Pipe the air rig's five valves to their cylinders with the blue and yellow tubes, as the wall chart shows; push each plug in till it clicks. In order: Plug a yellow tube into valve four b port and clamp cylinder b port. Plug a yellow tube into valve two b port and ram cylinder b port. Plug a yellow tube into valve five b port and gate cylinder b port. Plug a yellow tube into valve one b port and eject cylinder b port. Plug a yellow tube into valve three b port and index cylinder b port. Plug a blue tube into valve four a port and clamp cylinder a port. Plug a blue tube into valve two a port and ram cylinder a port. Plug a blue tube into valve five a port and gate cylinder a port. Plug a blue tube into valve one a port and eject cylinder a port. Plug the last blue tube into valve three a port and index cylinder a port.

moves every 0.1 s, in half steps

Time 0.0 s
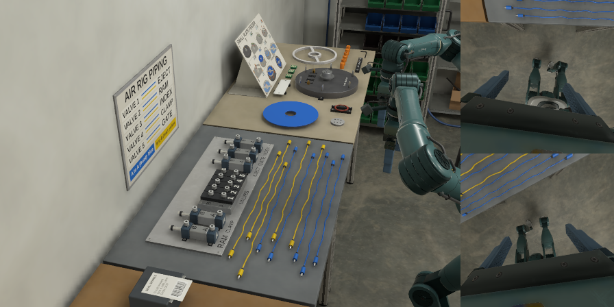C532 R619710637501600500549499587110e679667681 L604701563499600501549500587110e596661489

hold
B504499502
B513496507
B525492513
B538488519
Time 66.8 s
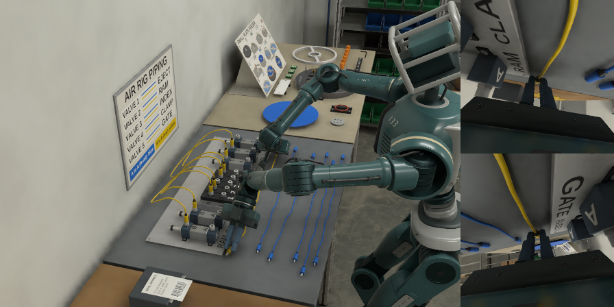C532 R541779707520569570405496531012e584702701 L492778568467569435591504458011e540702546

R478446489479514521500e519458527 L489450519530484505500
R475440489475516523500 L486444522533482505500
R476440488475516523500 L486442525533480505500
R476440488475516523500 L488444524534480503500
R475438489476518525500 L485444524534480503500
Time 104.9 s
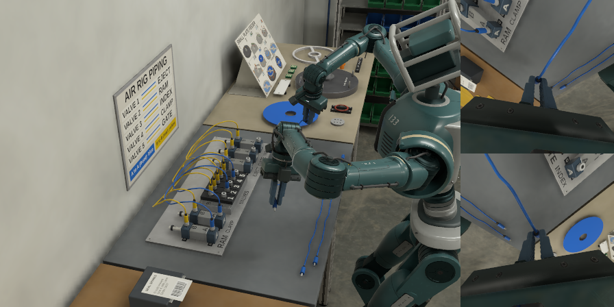C532 R566745702496597525429479568012e628678732 L525745580482596481597521515012e551683517

R429482540474516528500 L436484553536482507500e497504503
R429482540475516526500 L435484555535484509500e496506505
R429482540475518526500 L436484553535484509500e493510508
R428482538475518526500 L436484553535482509500e492512509
R429482540475516526500 L436482553535482509500e492512509
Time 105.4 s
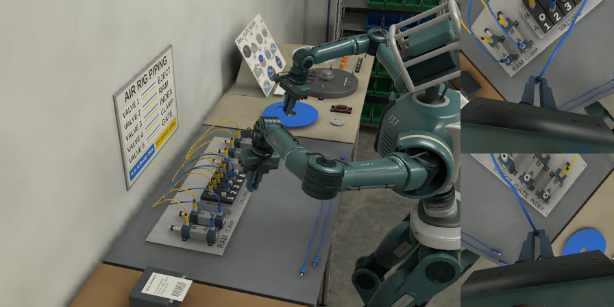C532 R547740713475597505446482582012e632683735 L509740595476597509591519537012e549685519

R429480540477518527500 L433482553535482509500e492514509
R429480540477518527500 L433482553535484509500e490514515
R429480540475518526500 L436482553535484509500e490514515
R428480538475516526500 L435482555536482510500e489514519
R429480534475516526500 L438482560535482509500
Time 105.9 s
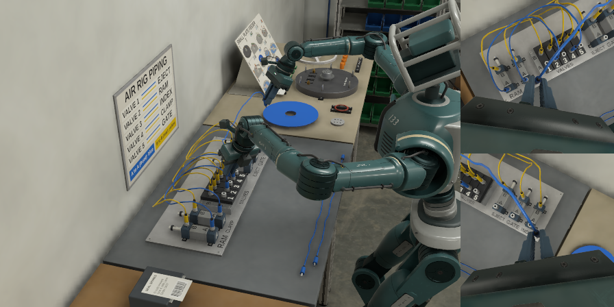C532 R528735723452587490464491593012e629687735 L491735609466588534583510556012e546688524

R433484514478512523500 L452486577533482507500
R441490489482506521500 L471492596528482508500
R458500456487498515500e481508494 L497502605519484506500
R478508434493490508500e484502494 L524510607510488503500
R491512416497484503500e482498493 L540514608506490502500
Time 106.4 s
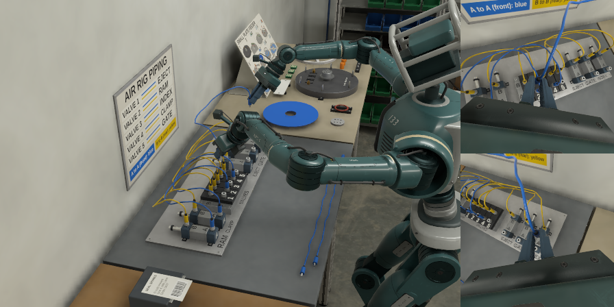C532 R515734718439577479467499594012e624690734 L487734633457577546573500568012e542690539

R498518414499484502500e482498493 L543518603502490501500
R500526413500484500500 L546526600500492500500
R503540423498484499500 L542536589499492502500
R508564444 L533556557e500516555
R516586469500496500500 L523572528500498500500
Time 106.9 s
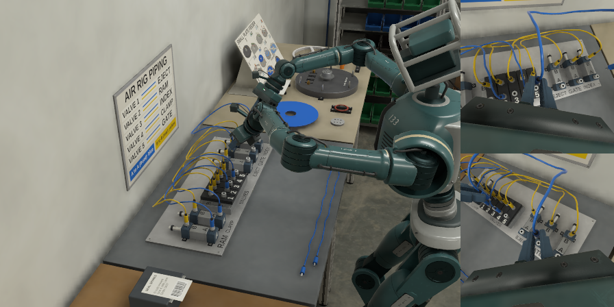C532 R515743698443577471455500589012e619692732 L498743657453577543568501573012e540692560

R516586487 L513574506
R511572496e499522502 L508566499
R506554500e496512499 L504550498
R503536500 L501536498
R500518500 L501520498
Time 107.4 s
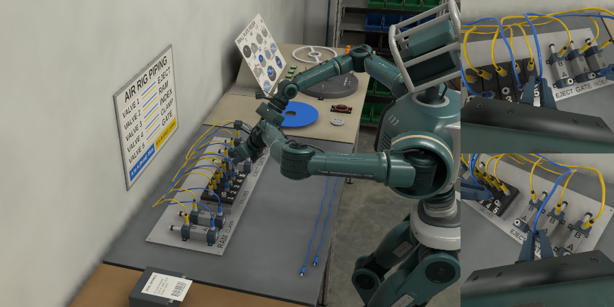C532 R518760696443576470454500589012e619697732 L500758657453577543568500573012e540700561

R500508500
L500500500
hold
hold
L500500500
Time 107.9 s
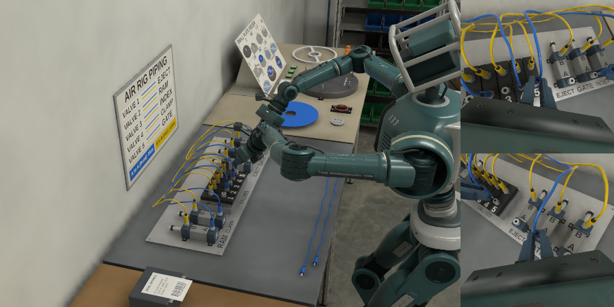C532 R518761696443576470454500589012e618698732 L500759657453577543568500573012e540700562

R500500500 L500502500
R500506503 L500506500
R502510504 L500508500502500501500
R503512503 L499510502
R502510501 L500510500
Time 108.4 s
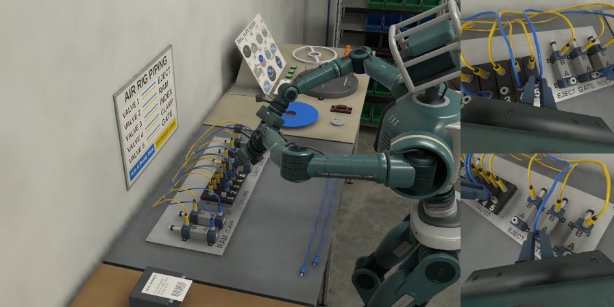C532 R518763696443576470454500589012e619698732 L500761658452576544568500574012e540701561

R500512500 L500512500
R500516500 L502516501
R500524500 L500524500
R502532501 L500532500e501510508
R502536501 L501536498
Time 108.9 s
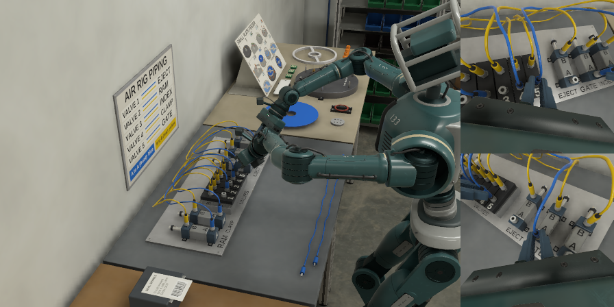C532 R518766696441575470454499589012e618700732 L500763657451575545568501574011e540703562

R503540500 L503540500498500496500
R503540500 L503540500
R503538500 L503538500
hold
R503536500 L503536500
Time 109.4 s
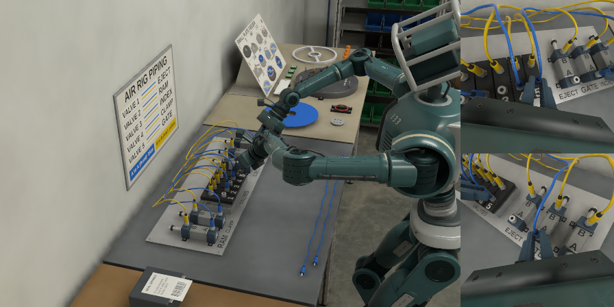C532 R518767696440574470455499589012e618701732 L500764657450574546568500574011e540704562

R503528500 L503528500
R502520501 L502520501
R502518501 L502518501
hold
hold
R502510501501498496510 L500510500497500495510
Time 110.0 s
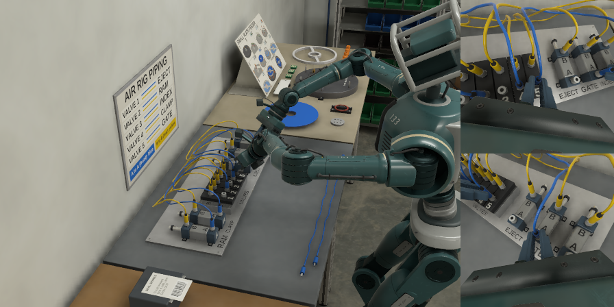C532 R518767696441575470454499589012e618701732 L500764657451575545568500574011e540704562

R502504501501498496507 L500504500498500496507
L499500502498500499500
R501490498501500498500 L503492497
R507478501505498497500 L508480494493504499500
R513464506511496491500 L512464486485508495500
